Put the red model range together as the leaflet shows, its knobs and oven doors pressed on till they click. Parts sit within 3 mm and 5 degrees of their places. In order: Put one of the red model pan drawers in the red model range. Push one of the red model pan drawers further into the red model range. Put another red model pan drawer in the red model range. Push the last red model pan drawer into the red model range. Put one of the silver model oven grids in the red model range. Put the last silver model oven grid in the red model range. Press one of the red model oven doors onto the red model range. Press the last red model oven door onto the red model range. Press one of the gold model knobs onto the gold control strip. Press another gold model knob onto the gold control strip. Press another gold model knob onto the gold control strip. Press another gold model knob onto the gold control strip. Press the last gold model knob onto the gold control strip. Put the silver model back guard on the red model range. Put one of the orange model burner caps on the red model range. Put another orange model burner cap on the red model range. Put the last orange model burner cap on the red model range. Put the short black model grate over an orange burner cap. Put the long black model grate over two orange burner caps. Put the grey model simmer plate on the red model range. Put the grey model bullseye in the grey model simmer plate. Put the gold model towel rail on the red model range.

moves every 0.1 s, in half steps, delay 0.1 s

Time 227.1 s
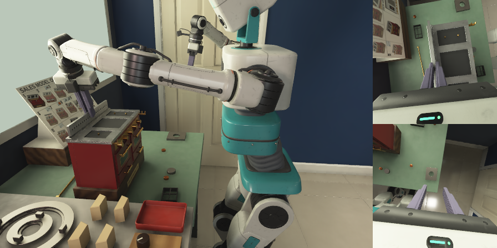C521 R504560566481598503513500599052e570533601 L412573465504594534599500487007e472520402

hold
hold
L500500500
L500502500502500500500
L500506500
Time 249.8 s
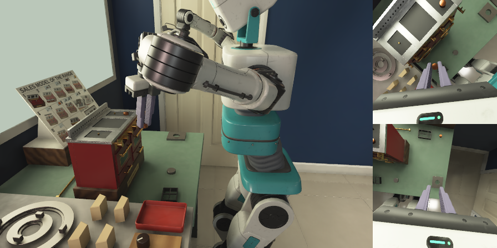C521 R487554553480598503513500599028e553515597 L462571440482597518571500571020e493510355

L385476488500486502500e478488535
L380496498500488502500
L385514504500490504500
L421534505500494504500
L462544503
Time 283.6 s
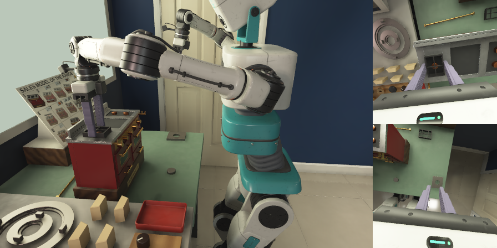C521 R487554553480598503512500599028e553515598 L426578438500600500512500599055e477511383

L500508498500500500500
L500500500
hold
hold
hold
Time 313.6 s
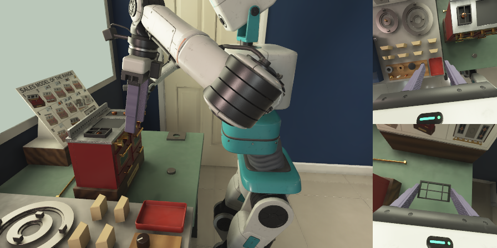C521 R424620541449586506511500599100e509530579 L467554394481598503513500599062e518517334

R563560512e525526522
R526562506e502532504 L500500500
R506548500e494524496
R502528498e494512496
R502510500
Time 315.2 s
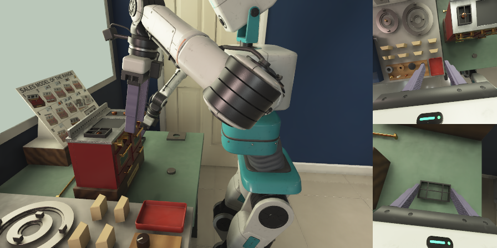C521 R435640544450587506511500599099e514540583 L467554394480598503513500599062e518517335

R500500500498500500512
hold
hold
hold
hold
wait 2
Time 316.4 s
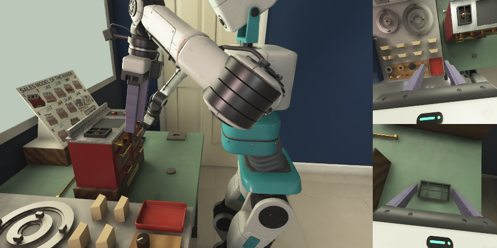C521 R436639544450587505511501599111e515539584 L467554394480598503513500599062e518517335

R526458498
R522462498e517478511
R514476499e508482505
hold
R500500500
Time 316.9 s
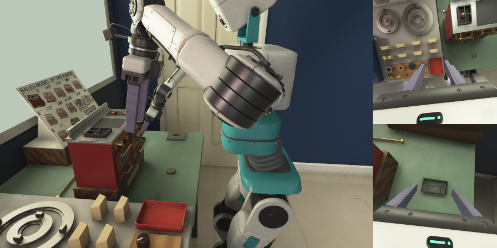C521 R441629543450587505511501599111e520534588 L467554394480598503513500599062e518517335

hold
hold
R502498500496508498460
R502496500490518495500
R500494500483532491500
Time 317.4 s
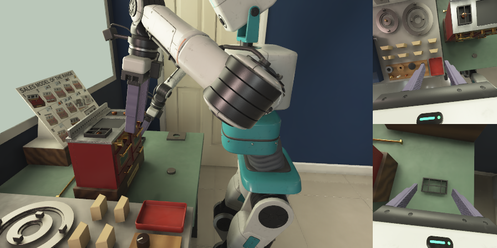C521 R441629543452587505515503599107e520534587 L467554394480598503513500599062e518517335

R500494500477544486500
R496494500473552482500
R492494499473558480500e479498485
R490496499477560482500e471496478
R490496501479560483500
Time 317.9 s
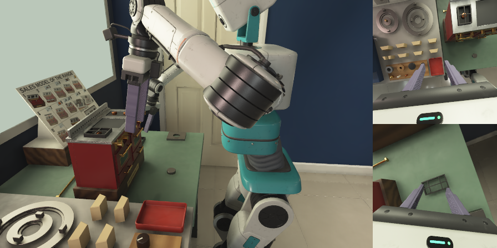C521 R440627543467594503560518578071e516534585 L467554394480598503513500599062e518517335

R490498501481560481500
R490500501483560481500
R490500501487562481500
R490502501489562481500e466504470
R492506499491560481500e468504468
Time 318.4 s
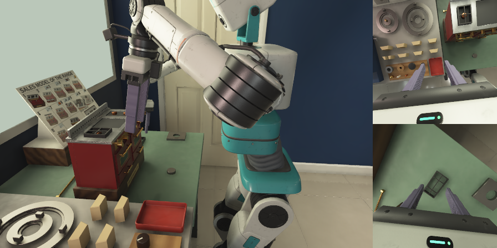C521 R438627543487599502595512528071e509535579 L467554394480598503513500599062e518517334

R494506502495554484500
R498506502497540488500
R498504500499526492500
hold
hold
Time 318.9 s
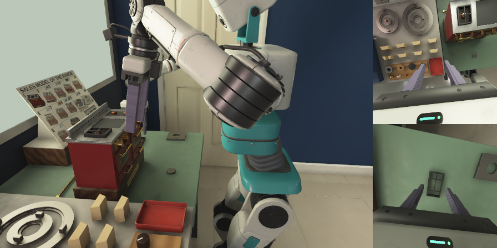C521 R436628543500600500599500489071e502537571 L467554394480598503513500599062e518517335

hold
R500508500
R500520500
R502534500500502500500
R500542500
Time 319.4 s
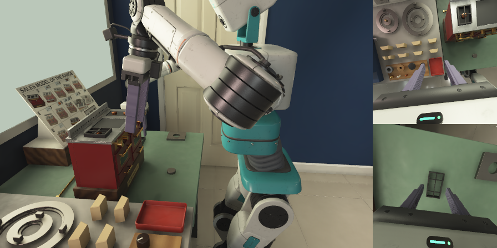C521 R437631543500600500599500489071e502539571 L467554394480598503513500599062e518517335

R500542500
R500536500
R500524500
R500514500
hold
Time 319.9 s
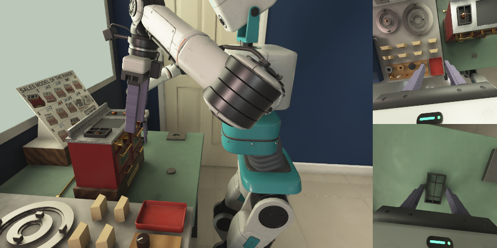C521 R437641543500600500599500488071e501544569 L467554394480598503513500599062e518517335

hold
hold
R500500500500500500460
R500500500500500500460
R500500500500500500460
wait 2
R500500500500500500460
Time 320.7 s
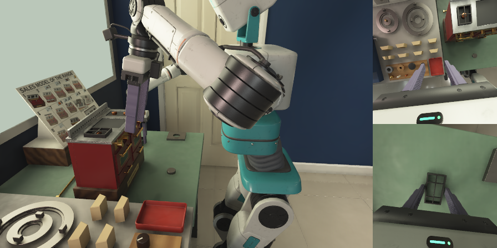C521 R437641543500600500599500488056e501545569 L467554394480598503513500599062e518517335

R500500500500500500490
R500500500500500500490
R500500500500500500490
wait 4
R500492500
R500480500e502482504
R498462500
R500446498500498500500
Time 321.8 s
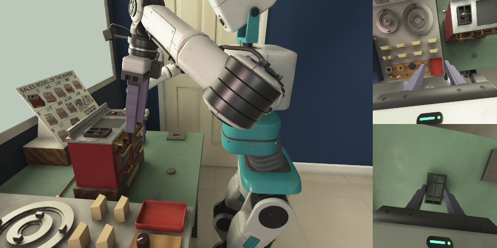C521 R437638543500600500599500488056e501543570 L467554394481598503513500599062e518517335

R500420498500494500500
R500398496500488500500
R501388492500484500500e507446509
R499386486500480498500e506444500
R498386478500476498500e501448492
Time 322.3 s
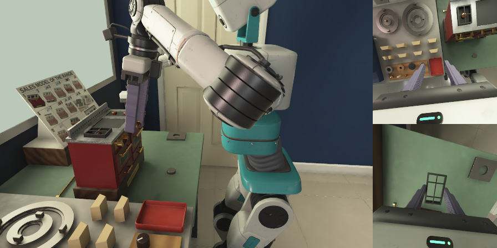C521 R437613542499600500600501498056e504532573 L467554394480598503513500599062e518517335

R498388470500474498500e499448486
R498390464500470500500
R497392458500466500500
R496398446500462498500
R496404436500456498500
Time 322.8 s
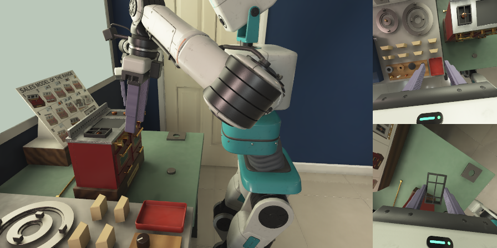C521 R436582532499600500596501527056e503518569 L467554394480598503513500599062e518517335

R495414423500450500500
R494424415500446502500e476462436
R494440405500440500500e477468428
R495454399500436500500e475480422
R495476401500434500500e477492424
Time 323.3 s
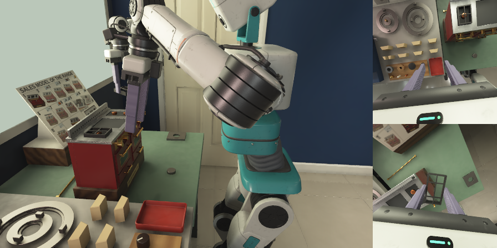C521 R435562509500600500569500572056e497509553 L467554394480598502513500599062e518517335

R494496407500434502500
R493522421500434502500
R494544437500438500500
R496554464500460500500
R499554488500484500500
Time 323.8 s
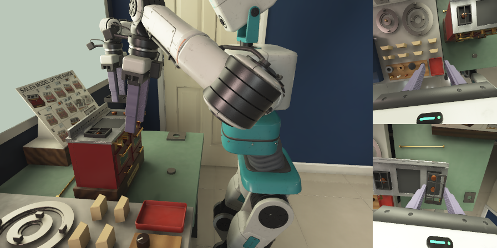C521 R433566487500600500517500599056e491511535 L467554394480598503513500599062e518517335

R500540500498496500500
R500522502
R502510502500500500500
R500502500
hold
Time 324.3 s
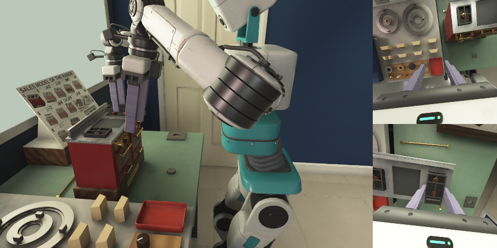C521 R433574487500600500513500599056e489516536 L467554394480598503513500599062e518517335

hold
hold
R502500500e504490502
R500502500e502494500
R498504500
R500508500
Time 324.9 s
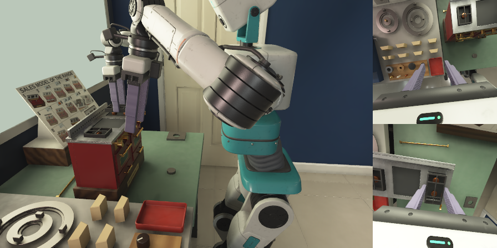C521 R433574487500600500513500599056e490515536 L467554394480598503513500599062e518517335

R500508502
R500508502
R500510500
R500510500
R500508500
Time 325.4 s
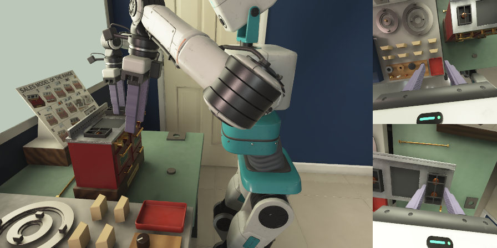C521 R433577487500600500513500599056e489516537 L467554394480598503513500599062e518517335

R500508500
R500506500
hold
R500500500
hold
hold
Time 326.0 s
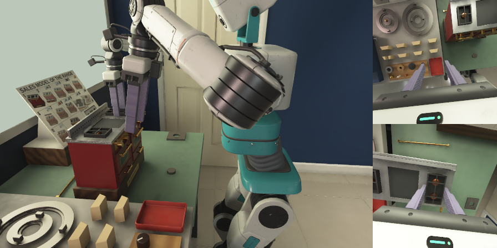C521 R433579487500600500513500599056e489517537 L467554394480598503513500599062e518517335

R500502500500500500510
R500502500500500500507
hold
hold
R500496500
R500488500
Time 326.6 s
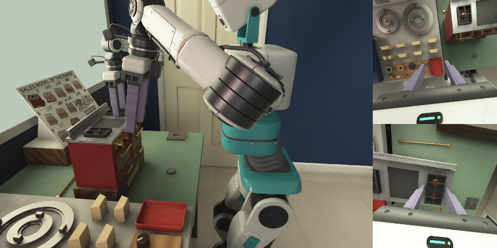C521 R433579487500600500513500599063e489517537 L467554394480598503513500599062e518517335

R500474500
R500460500
R500454500
R500460498
R500474500
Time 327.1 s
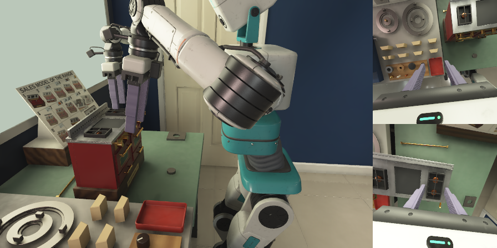C521 R433570487500600500513500599063e490514536 L467554394480598503513500599062e518517335

R500490500
hold
hold
R509494513500500502540
R522488528502498504540e517482547
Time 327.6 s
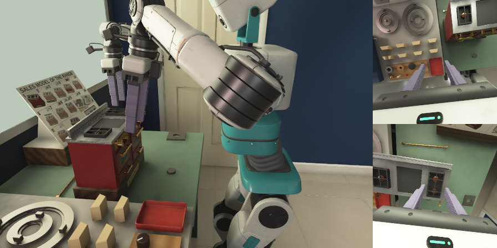C521 R434568487500600500513500599063e490513535 L467554394480598503513500599062e518517335

R542490555502498506540
R561496576500500506540
R570504589500500506539
R574510593500498506500e564504615
R576518593502498504500e573508607
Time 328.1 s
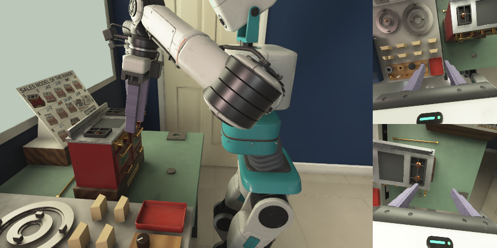C521 R448567506493600501512500599106e499510559 L467554394481598503513500599062e518517335

R576524593502500502500
R572532593500500502500
R570538591500500504500
R570546589502500504500
R568554587502498502500
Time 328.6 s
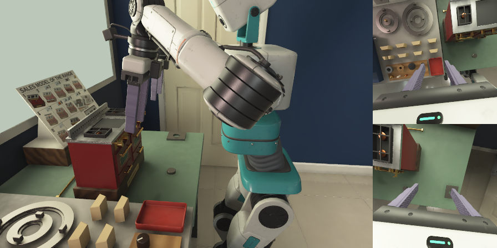C521 R468575531487599501511501599106e522517586 L467554394481598503513500599062e518517335

R563564582502498502500
R559572578502500504500
R553582570502500504500
R546590563502500504500
R536600553502500504500
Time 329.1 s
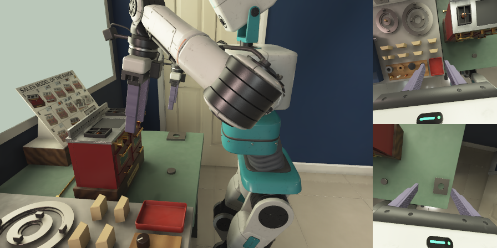C521 R484595552482598501510501600106e550531600 L467554394480598503513500599062e518517335

R527606542
R518608529502500502500
R509602519502500504500
R503578510
R502550504
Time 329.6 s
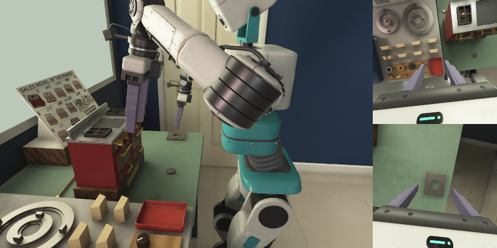C521 R489624561480598502510500600106e563537601 L467554394480598503513500599062e518517335

R500522500
hold
hold
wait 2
R498508500
R494520502
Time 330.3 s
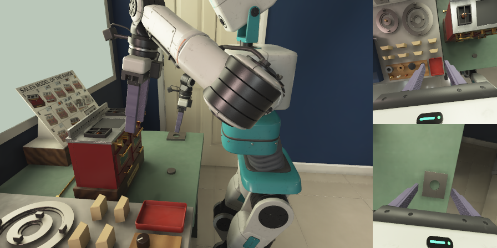C521 R489628561479598502510500600106e562538601 L467554394480598503513500599062e518517335

R492532501500498500500e478500500
R492540499e474498500
R490540501
R492536501
R496524500
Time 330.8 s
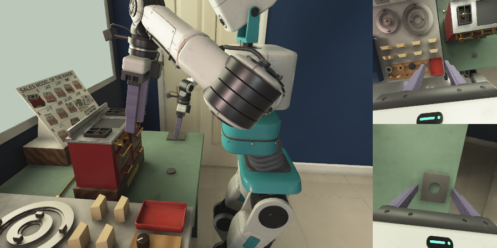C521 R487637561479598502509500600106e556539601 L467555394480598503513500599062e518517335

R498512500
hold
R500502500
hold
hold
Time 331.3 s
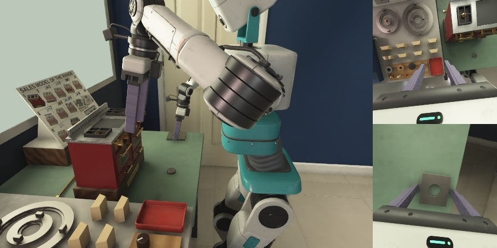C521 R487640561479598502509500600106e554540600 L467554394480598503513500599062e518517335

R500500500498500500460
R500500500498500500460
R500500500500500500460
hold
R500500500500500500460
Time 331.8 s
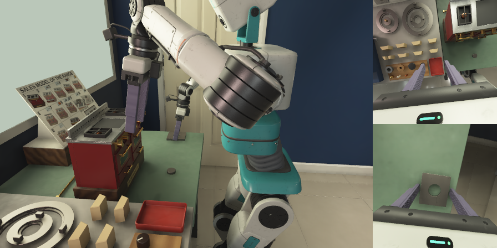C521 R487640561479598501509501600090e554540600 L467554394480598503513500599062e518517335

R500500500500500500490
R500500500500500500490
R500500500500500500490
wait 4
R500490500
R500478500
R496458498
R498438498
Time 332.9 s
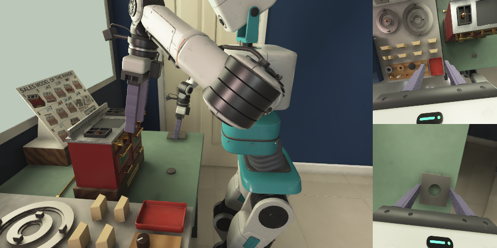C521 R487638561480598501509501600090e555539600 L467554395481598503513500599062e518517335

R494404496
R491382487
R486378475
R479382462
R471388452502502500500
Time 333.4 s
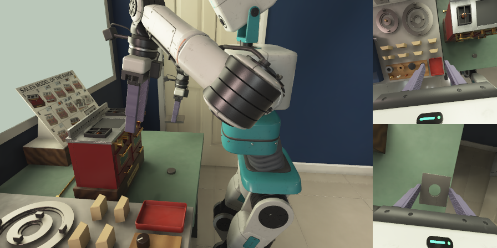C521 R485610558480598501509500600090e560536601 L467554394480598503513500599062e518517335

R464394441e427458489
R459402431e415450480
R455410423e408450470
R452420417e407448460
R448426412e407446450
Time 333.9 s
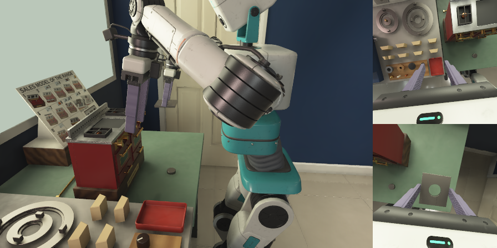C521 R474584540480598503510499600090e539525596 L467555394481598502513500599062e518517335

R446432408e410450440
R444440404498502502500e415452430
R443448402e419458422
R443454400e426464415
R443462400500500502500e432468407
